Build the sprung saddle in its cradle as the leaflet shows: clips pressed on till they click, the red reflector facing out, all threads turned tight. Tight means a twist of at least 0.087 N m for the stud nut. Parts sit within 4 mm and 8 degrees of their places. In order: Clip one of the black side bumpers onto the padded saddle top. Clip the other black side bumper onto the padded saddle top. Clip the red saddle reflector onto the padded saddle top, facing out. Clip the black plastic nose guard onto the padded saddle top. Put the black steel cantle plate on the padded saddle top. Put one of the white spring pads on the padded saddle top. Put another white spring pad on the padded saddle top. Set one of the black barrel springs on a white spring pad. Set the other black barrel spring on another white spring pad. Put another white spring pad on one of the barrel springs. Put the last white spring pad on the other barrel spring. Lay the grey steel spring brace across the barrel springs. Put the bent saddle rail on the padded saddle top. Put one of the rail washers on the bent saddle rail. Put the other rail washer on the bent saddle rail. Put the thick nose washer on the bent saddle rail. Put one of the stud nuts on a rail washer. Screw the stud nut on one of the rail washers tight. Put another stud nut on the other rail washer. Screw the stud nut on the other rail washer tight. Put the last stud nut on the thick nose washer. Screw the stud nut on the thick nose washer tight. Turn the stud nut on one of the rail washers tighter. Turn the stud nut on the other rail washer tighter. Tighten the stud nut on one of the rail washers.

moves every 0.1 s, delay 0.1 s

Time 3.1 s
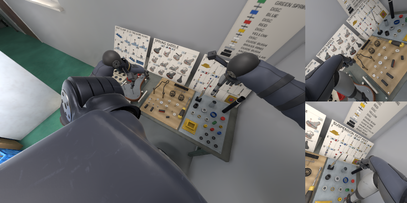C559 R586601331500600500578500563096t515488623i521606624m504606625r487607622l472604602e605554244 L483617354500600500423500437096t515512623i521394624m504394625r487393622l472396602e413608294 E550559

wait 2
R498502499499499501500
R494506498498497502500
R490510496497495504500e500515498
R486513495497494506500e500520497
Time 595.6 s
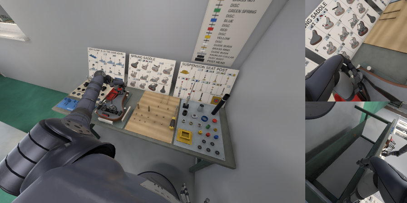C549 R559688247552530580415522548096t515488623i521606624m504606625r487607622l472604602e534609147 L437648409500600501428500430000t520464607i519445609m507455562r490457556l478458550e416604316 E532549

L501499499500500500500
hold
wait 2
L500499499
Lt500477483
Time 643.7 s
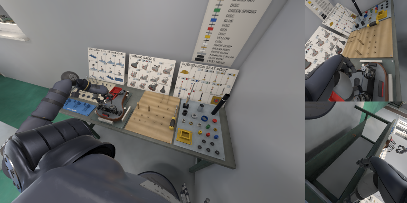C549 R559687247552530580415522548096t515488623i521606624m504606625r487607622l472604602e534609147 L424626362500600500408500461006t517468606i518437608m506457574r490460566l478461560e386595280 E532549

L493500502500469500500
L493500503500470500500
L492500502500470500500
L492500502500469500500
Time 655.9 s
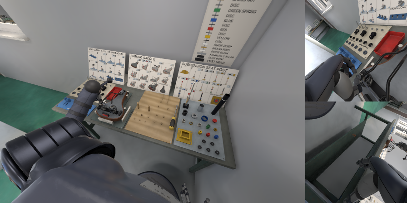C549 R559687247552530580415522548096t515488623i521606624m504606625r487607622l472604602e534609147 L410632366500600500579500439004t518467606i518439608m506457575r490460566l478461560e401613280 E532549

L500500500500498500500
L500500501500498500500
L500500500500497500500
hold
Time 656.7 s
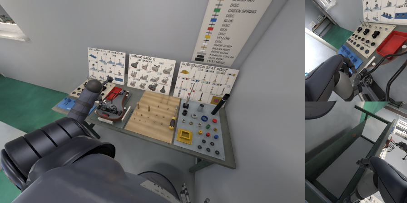C549 R559687247552530580415522548096t515488623i521606624m504606625r487607622l472604602e534609147 L410632366500600500583500444004t518467606i518439608m506457575r490460566l478461560e402614282 E532549

L500500500499498500500
L499500500499497500500
L500500500500497500500
hold
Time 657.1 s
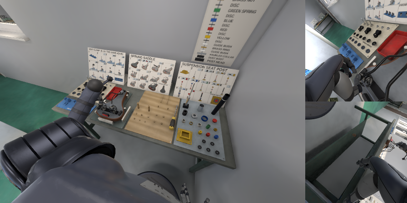C549 R559687247552530580415522548096t515488623i521606624m504606625r487607622l472604602e534609147 L410632366500600500585500447004t518467606i518439608m506457575r490460566l478461560e403614283 E532549

L500500500500498500500
L500500500500497500500
L500500500500497500500
L500500500500498500500
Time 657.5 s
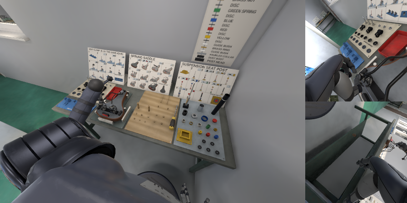C549 R559687247552530580415522548096t515488623i521606624m504606625r487607622l472604602e534609147 L410632366500600500587500451004t518467606i518439608m506457575r490460566l478461560e404614284 E532549

hold
hold
L500500500500499500500
L500501500500498500500
L501501500500498501500
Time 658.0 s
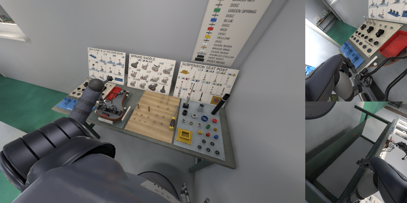C549 R559687247552530580415522548096t515488623i521606624m504606625r487607622l472604602e534609147 L410632366500600500588500452004t518467606i518439608m506457575r490460566l478461560e404615284 E532549

L500500500500498501500
L500499500500497500500
L500500500
L500501500500498500500
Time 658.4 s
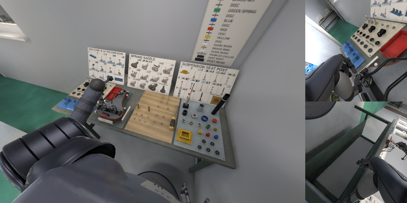C549 R559687247552530580415522548096t515488623i521606624m504606625r487607622l472604602e534609147 L410632366500600500589500455004t518467606i518439608m506457575r490460566l478461560e405615285 E532549

L500501500500498500500t500496500i500504500
L500500500500498500500t500495500i500505500
hold
Lt500502500i501505500
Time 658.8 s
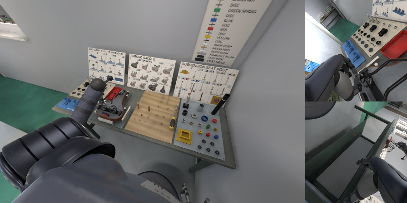C549 R559687247552530580415522548096t515488623i521606624m504606625r487607622l472604602e534609147 L410633366500600500591500458000t518465607i518442608m506457574r490460566l478461560e405615286 E532549

Li501505500
Li500501500
Lt501491496i501507495m500500498r500500499l501500498
Lt502482489i503515488m501500497r500500497l501500497
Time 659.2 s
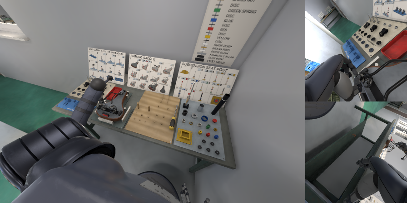C549 R559687247552530580415522548096t515488623i521606624m504606625r487607622l472604602e534609147 L410633366500600500591500458001t518467606i519445608m506457574r490460566l478461560e405615286 E532549

Lt503475484i505521483
Lm500500497r500500497l501500497
Lt503475483i505523482m500500497r500500497
Lm500500497l501500497
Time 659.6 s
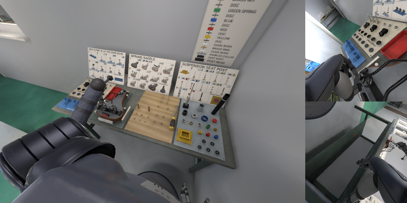C549 R559687247552530580415522548096t515488623i521606624m504606625r487607622l472604602e534609147 L410633366500600500591500458000t518465607i519445608m506457571r490460562l479461557e405615286 E532549

Lm500500497r500500497
Lm500500497l500500498
Lm500500497r500499497l500500498
hold
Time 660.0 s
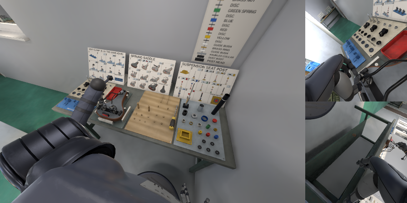C549 R559687247552530580415522548096t515488623i521606624m504606625r487607622l472604602e534609147 L410632366500600500591500458000t518465607i519445609m506457567r491460559l479461554e405615286 E532549

Li505523481m500500497l500499498
hold
Lm500499498r499499499
hold
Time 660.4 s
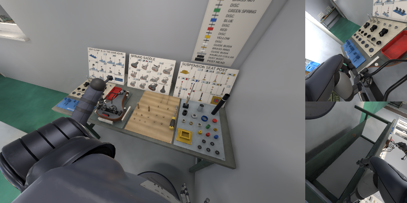C549 R559687247552530580415522548096t515488623i521606624m504606625r487607622l472604602e534609147 L410632366500600500591500458000t518465607i519445609m507456563r490459557l479460552e405615286 E532549

Lm500498499l500499499
Lr500499499
hold
hold
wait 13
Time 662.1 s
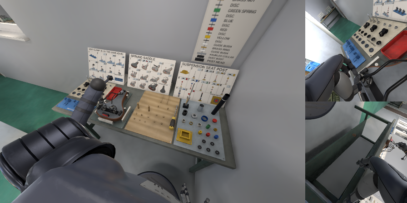C549 R559687247552530580415522548096t515488623i521606624m504606625r487607622l472604602e534609147 L410632366500600500591500458000t518465607i519445609m507455563r490458556l478459551e405615286 E532549

hold
hold
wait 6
L500501500500502500500e496497498
L500501500500511500500
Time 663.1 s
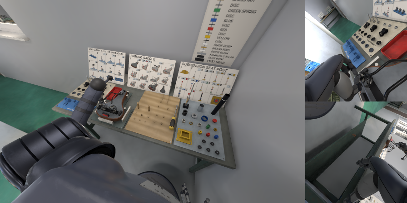C549 R559687247552530580415522548096t515488623i521606624m504606625r487607622l472604602e534609147 L410632366500600500591500457000t518465607i519445609m507455563r490458556l478459551e405615286 E532549

L500501501500520500500
L500501501500525500500
L500501501500526500500
L500501501500526500500
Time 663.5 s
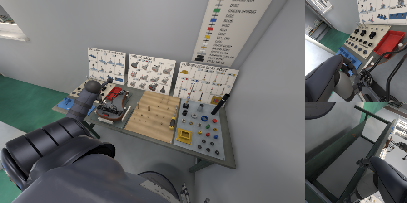C549 R559687247552530580415522548096t515488623i521606624m504606625r487607622l472604602e534609147 L410633366500600500572500430000t520465607i519445609m507455563r490458556l478459551e399612279 E532549

L501501501500526500500
L501501501500526500500e487489482
L501501501500527499500
L502501501500527499500
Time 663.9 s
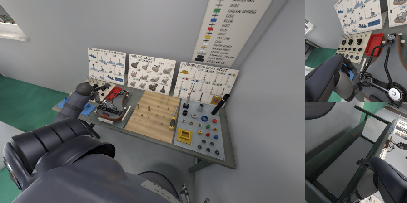C549 R559687247552530580415522548096t515488623i521606624m504606625r487607622l472604602e534609147 L410633366500600499541500409000t520465607i518445609m507455563r490458556l478459551e394608271 E532549

L502501501501524500500
L503501501501515500500
L503500501500506500500
hold
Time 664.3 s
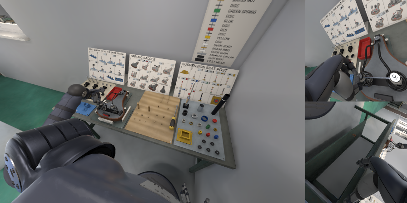C549 R559687248552530580415522548096t515488623i521606624m504606625r487607622l472604602e535609147 L410633367500600500519500402000t520464607i519445609m507455563r490458556l478459551e392605268 E532549

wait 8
Lt500476482i506523480r500499499l500499500
hold
hold
hold
hold
hold
hold
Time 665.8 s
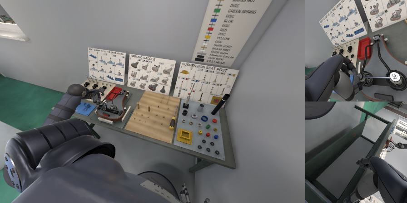C549 R559687247552530580415522548096t515488623i521606624m504606625r487607622l472604602e535609147 L410633367500600500518500402000t520464607i519445609m507455563r490457556l478458551e392605268 E532549

hold
Lt499476482
hold
hold
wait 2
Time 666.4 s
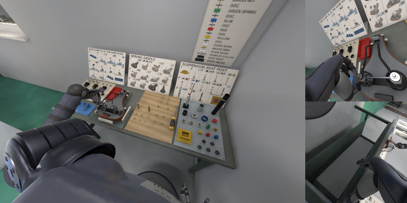C549 R559687247552530580415522548096t515488623i521606624m504606625r487607622l472604602e535609147 L410633366500600500518500402000t516464607i519445609m507455563r490457556l478458551e392605268 E532549

hold
L501500500
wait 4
L500500500
hold
hold
hold
Lt502485490i504515489
Lt500497499i500503499
Lt500501500i500499500
Lt500503500i500497500
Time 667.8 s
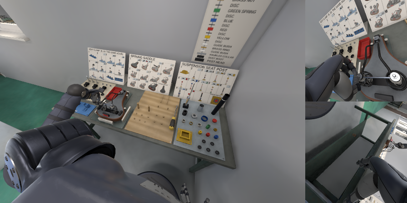C549 R559688247552530580415522548096t515488623i521606624m504606625r487607622l472604602e534609147 L410633366500600500518500402000t516464607i519445609m507455563r490457556l478458551e392605268 E532549

Lt500504500i499496500
Lt500507500i499492499m500501502r500501502l500501501
Lt501504499i499494499m500502506r500501504l500502504
Lt502501499m500502507r500502507l501503504
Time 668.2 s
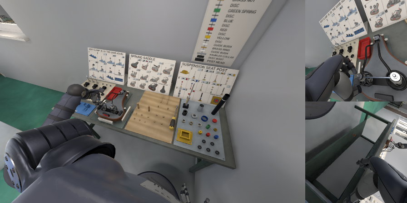C549 R559688247552530580415522548096t515488623i521606624m504606625r487607622l472604602e534609147 L410633366500600500518500402008t516470607i518438608m507456565r490458557l478459552e392605268 E532549

Li500499500m500501507l501501505
Lm500500506r500501503
L501499500r500500502l500500503
L502497501r500500502
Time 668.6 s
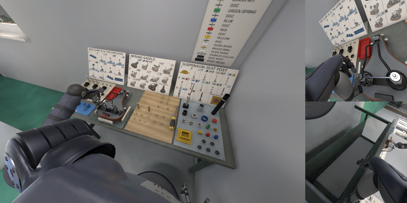C549 R559688247552530580415522548096t515488623i521606624m504606625r487607622l472604602e534609147 L410633366500600500519500402007t518469606i518437608m507457573r490460563l479460557e392605268 E532549

L502494501m500500501l500500502
L502493501r500500502
L501494500r500500502
L500496500l501500501
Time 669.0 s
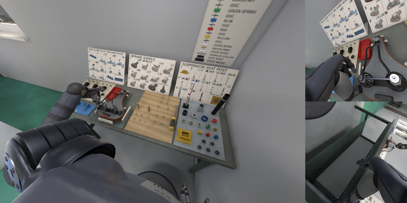C549 R559688247552530580415522548096t515488623i521606624m504606625r487607622l472604602e534609147 L410630367500600500519500402007t518469606i518437608m507457574r490460565l478460559e391605269 E532549

hold
hold
hold
L500500499500498500500t500499500i500501499
L500501499500494500500t500495498i501506497m500500499r500500498l500500499
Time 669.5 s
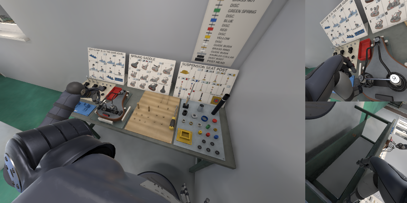C549 R559688247552530580415522548096t515488623i521606624m504606625r487607622l472604602e534609147 L410630367500600500520500402007t518469606i518437608m507457574r490459566l479461559e391605269 E532549

L501502499500490500500t500498499i500503499m500499500r500500499l500501500
L501502499500488500500t500493497i501506497m500500498r500500498l500500498
L501501499500485500500t500502501i500498501m500500501r500500501l500500501
L500501499500482500500t500502502i500498502
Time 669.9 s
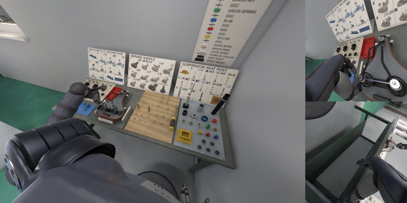C549 R559688247552530580415522548096t515488623i521606624m504606625r487607622l472604602e534609147 L410630366500600500534500406000t518464604i519442606m507457573r490460565l479461558e393606270 E532549

L500502499500481500500
L501502499500482500500
L501502500500482500500
L500502500500483500500e506504512
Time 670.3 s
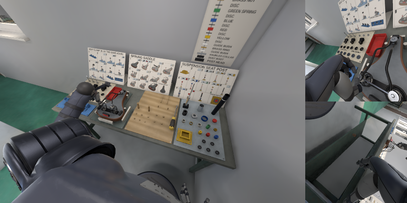C549 R559688247552530580415522548096t515488623i521606624m504606625r487607622l472604602e534609147 L411631366500600500561500421004t518467607i518439608m507457574r490459566l479461560e397610275 E532549

L500502500500485500500
L500501500500488500500
L500501500499492500500
L500501500499495500500
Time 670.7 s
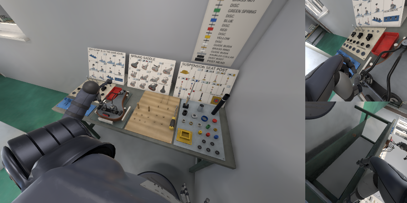C549 R559687247552530580415522548096t515488623i521606624m504606625r487607622l472604602e534609147 L411632366500600501573500432004t518467607i518439608m507457574r490459566l479461560e399611278 E532549

L500500500500496500500
L500500500500497500500
L500500500500498500500
L500500500500498500500
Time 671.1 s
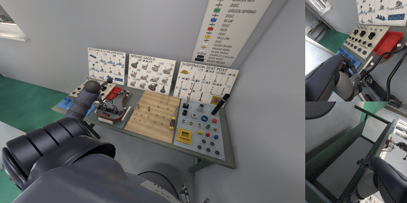C549 R559687247552530580415522548096t515488623i521606624m504606625r487607622l472604602e534609147 L411632366500600500577500437004t518467607i518439608m507457574r490459566l479461560e400612280 E532549

L500500499500498500500
L500501499500498500500
L501500500500498500500
L500500500500497500500
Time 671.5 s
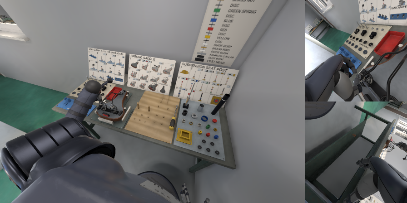C549 R559687247552530580415522548096t515488623i521606624m504606625r487607622l472604602e534609147 L411632366500600500579500439004t518467607i518439608m507457574r490459566l479461560e400612280 E532549

hold
L500501500500498500500
L501500500500498500500
L501500500500497500500
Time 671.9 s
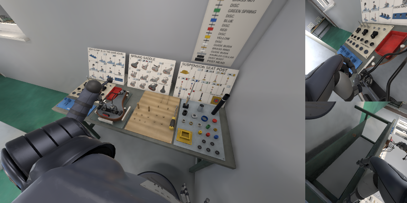C549 R559687247552530580415522548096t515488623i521606624m504606625r487607622l472604602e534609147 L411632366500600500581500442004t518467607i518439608m507457574r490459566l479461560e401613281 E532549

L500500500
L500501500500498500500
L500500500500497500500
L500500500
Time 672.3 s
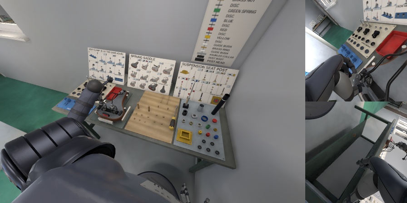C549 R559687247552530580415522548096t515488623i521606624m504606625r487607622l472604602e534609147 L411633366500600500583500444004t518467607i518439608m507457574r490459566l479461560e402613282 E532549

L500500500500498500500
L500500500500497500500
L500500500
L500501500500498500500
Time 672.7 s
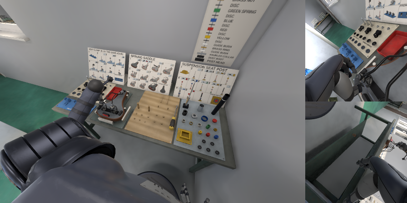C549 R559687247552530580415522548096t515488623i521606624m504606625r487607622l472604602e534609147 L411632366500600501585500448004t518467607i518439608m507457574r490459566l479461560e402614283 E532549

L500501500500498500500
L500500500500497500500
L500500500
L500500500500498500500
